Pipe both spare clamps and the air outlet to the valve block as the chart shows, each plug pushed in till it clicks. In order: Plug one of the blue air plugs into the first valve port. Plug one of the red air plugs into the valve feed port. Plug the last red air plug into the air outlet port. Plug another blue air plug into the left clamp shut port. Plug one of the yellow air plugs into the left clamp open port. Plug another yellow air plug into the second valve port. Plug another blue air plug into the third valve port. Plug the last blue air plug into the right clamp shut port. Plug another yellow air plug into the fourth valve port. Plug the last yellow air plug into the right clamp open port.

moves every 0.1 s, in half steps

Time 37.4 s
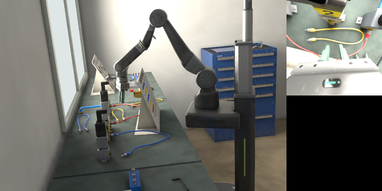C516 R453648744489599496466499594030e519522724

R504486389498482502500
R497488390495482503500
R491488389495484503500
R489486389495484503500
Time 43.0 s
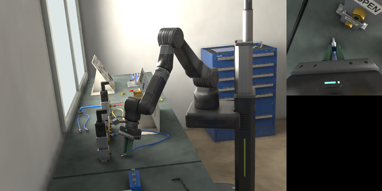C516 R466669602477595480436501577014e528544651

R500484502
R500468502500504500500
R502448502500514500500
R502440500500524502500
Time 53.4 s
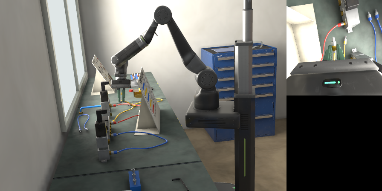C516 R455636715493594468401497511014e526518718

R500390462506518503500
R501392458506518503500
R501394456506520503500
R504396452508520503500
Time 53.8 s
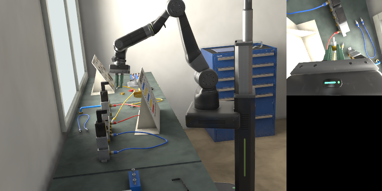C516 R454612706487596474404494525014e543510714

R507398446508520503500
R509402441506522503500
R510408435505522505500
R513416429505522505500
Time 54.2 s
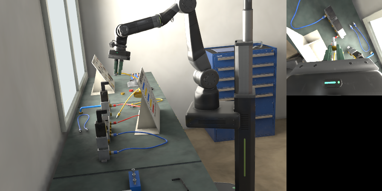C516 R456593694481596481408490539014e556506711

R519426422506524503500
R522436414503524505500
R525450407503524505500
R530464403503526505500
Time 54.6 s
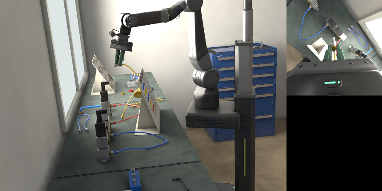C516 R460576673474596490419484556014e562505708

R530482400503526505500
R531498398503524505500
R529516397501524506500
R526532401501526506500
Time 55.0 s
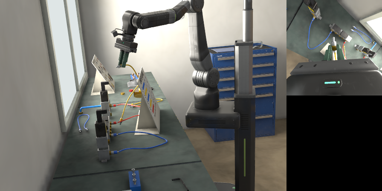C516 R466575653470595497430480568014e562506700

R523546408503526505500
R518558412503526505500
R513570419501524504500
R509578429501524504500
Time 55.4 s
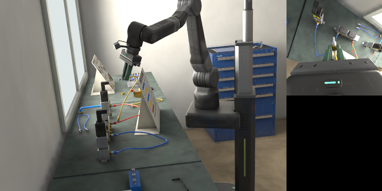C516 R470588630466594507447475581014e556511686

R504586436504526503500
R499592441504526503500
R496596447504524503500
R493596452504522503500
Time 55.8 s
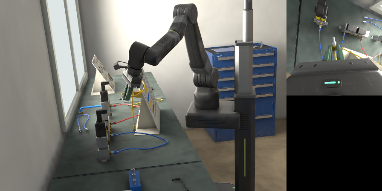C516 R470609616466593517465471589014e549520669

R491600456504522503500
R486602459504522501500
R483604465504522501500
R479602468502522500500
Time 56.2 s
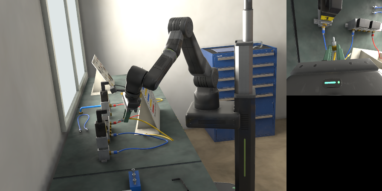C516 R467632607469592526481467593014e540535652

R478592474502518500500
R477580480502514500500
R480554489
R485530495500502500500
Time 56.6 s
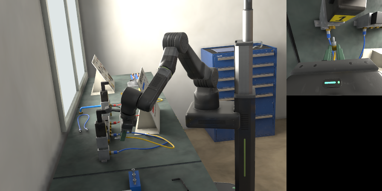C516 R462650602472591531491466593014e533550642

R492512501
hold
hold
hold
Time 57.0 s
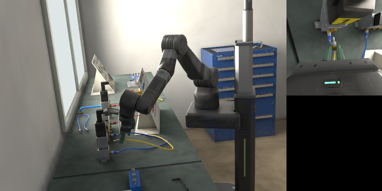C516 R461651602472591531491466594014e532552642

hold
hold
R496496501500502498500
R490494500501502496500
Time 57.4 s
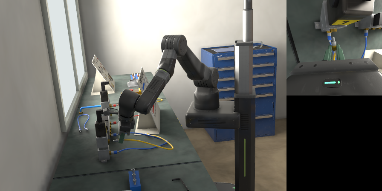C516 R460651602473591531492466594014e531552642

R486496500
R484498501
R484500501
R484498501
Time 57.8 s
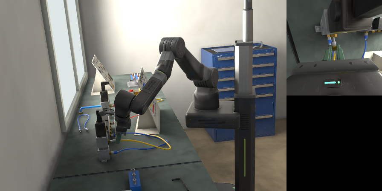C516 R456651601474591531491466593014e529554641

R484498499
R480498497
R478496497
R476496496
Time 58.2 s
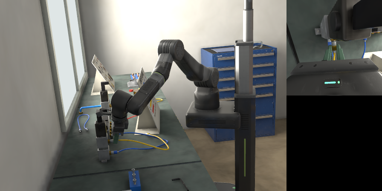C516 R454651601476592532492465593014e527557641

R478498497
R482498497497498504500
hold
hold
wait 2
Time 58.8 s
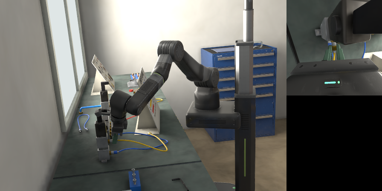C516 R453651601476592532492465593014e526558640

R494498499
R500498500497498504512
R502498500
hold
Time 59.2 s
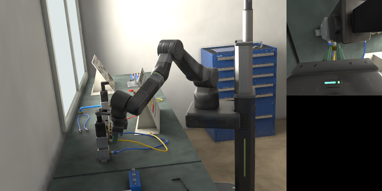C516 R453651601475592532492465594014e527557641

hold
hold
hold
R504494503
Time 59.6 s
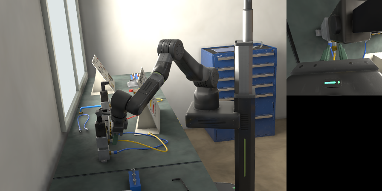C516 R453651601474592531492466594026e527557641

R510482504
R519470507498504500500
R537464524496518501500
R552464541493534503504
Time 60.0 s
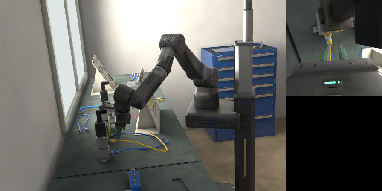C516 R459645605477592531501468595026e530551644

R556482554489544504500
R551502561489550504500
R546512564489552504500
R544514564489554506500
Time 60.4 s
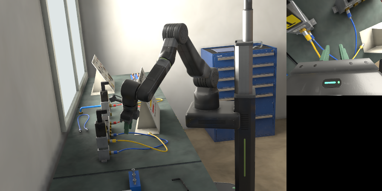C516 R470645618485594531538477590030e534540651

R546510566489554506500
R546508566489552506500
R544506566489552508500
R542506564488554510500
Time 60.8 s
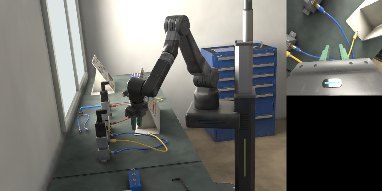C516 R480647632491596527572488568030e537531659

R542508564490554511500
R543510562492552511500
R538512555494548509500
R531514547496542510500
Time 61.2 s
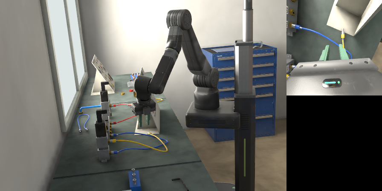C516 R488650644493597525593497536030e541525666

R521516532499528506500
R512516516499514504500
R505510507
hold
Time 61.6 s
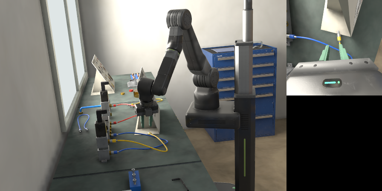C516 R491653648493597525596500527030e541524667

hold
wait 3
R500500502
R499500504
hold
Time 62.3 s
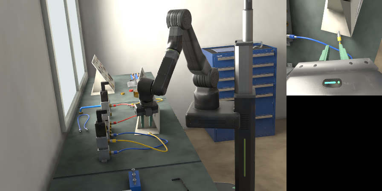C516 R490653648493597525596500527030e541524667

hold
hold
R504502511510504504500
R509506522521508505500
R513514530531512507500
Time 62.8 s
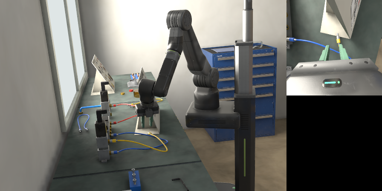C516 R491654650492594533597500524030e541526665

R513524534535514508500
R510534526529510507500
R507542517518506503500
R506544511510502502500
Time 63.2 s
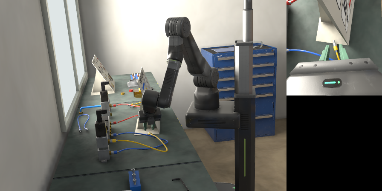C516 R493661655491585552599500516030e537534655

R503540507
R502528502
R500518502500500500470
hold
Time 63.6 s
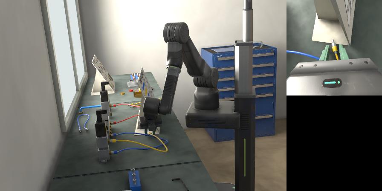C516 R494668656491584554599500516030e535539651

hold
hold
hold
hold
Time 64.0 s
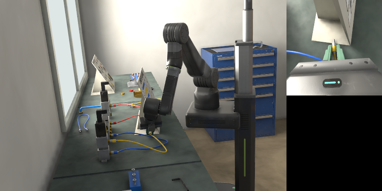C516 R494668656491584554599500516014e535539651

hold
hold
hold
R499488492500498500500
R495474483500494500500
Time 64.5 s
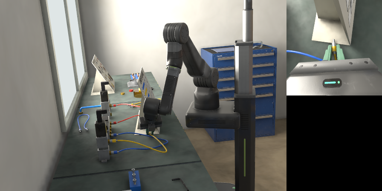C516 R493667655491584554599500517014e535539651

R482468471500484500500
R468468460500474500500
R458476457500468500500
R454488458498464500500
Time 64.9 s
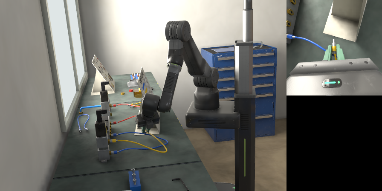C516 R488661648483584552595500531014e537537652

R454500460498462502500
R451508462500462502500
R455520466500466500500
R462530472498472500500
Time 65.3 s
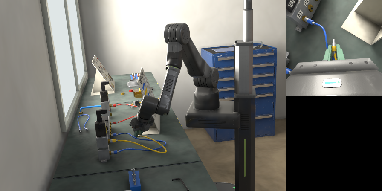C516 R477663638468584545581499559014e535541649

R476530484498482502500
R490524496500492502513
R498512502
hold
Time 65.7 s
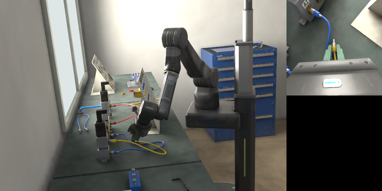C516 R473668636464584542576500566014e533544647

hold
hold
hold
R500500500498498500500
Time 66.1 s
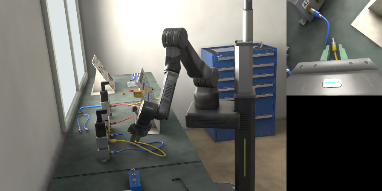C516 R473668636464584542576500565027e533544647

R502500500493498495500
R502500500487500490500
R502500498479500482500
R505500495472500473500
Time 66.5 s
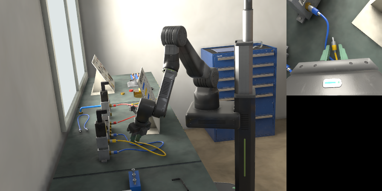C516 R474669636471590533575500566027e532542651

R507502495466500470500
R507502493466500470500
R505500493473500477500
R505498495480500485500
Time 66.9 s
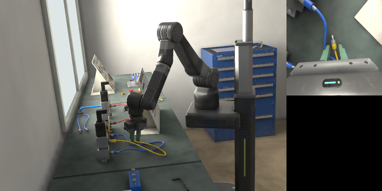C516 R475669634490599511575500566027e528538658

R505498497489500490500
hold
hold
hold
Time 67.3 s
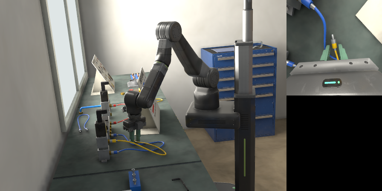C516 R475669634494600506576500566027e527537659

R497500506502496502500
R494502511504492503500
R492504513506490503500
R492502513505492505500
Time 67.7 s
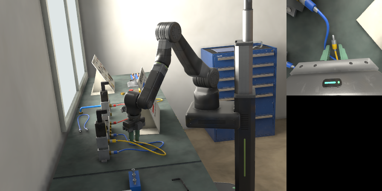C516 R474670636492599509572500570027e527538659

hold
hold
hold
R500500502500498500473
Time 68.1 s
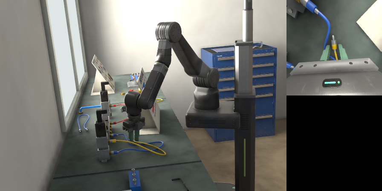C516 R473670636491599510571500570027e527538659

hold
hold
hold
hold
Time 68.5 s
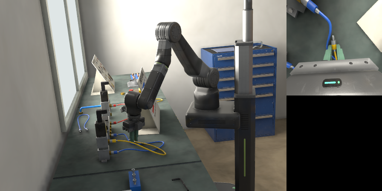C516 R473670636491599509571500571013e526538659

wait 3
R500482502
R499460504500498500500
R499434506502490498500
R493416507505482497500
